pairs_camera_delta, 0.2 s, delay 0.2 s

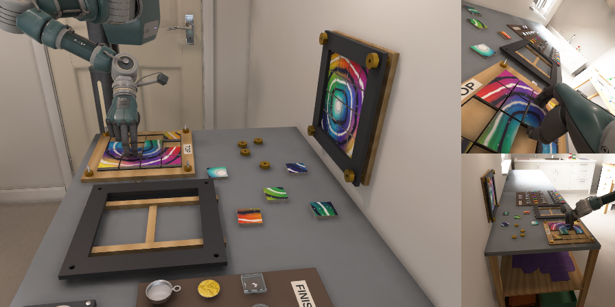R -258 -13 930, 2 95 32, 13 32 -94, 44, tips 15 14 124, 23 73 125, 6 73 125, -10 43 56, -22 42 51. Base. Camera 452, 2 -89 -46

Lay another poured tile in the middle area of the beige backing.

position x=+1 y=+0 z=+1 grip=+4 thumb thumb_x=+0 thumb_y=-3 thumb_z=+0 index index_x=+0 index_y=+3 index_z=+0 middle middle_x=+0 middle_y=+3 middle_z=+0 ring ring_x=+0 ring_y=+0 ring_z=+0 little little_x=+0 little_y=+0 little_z=+1 | base forward=+0 left=+0 turn_left=+0.0
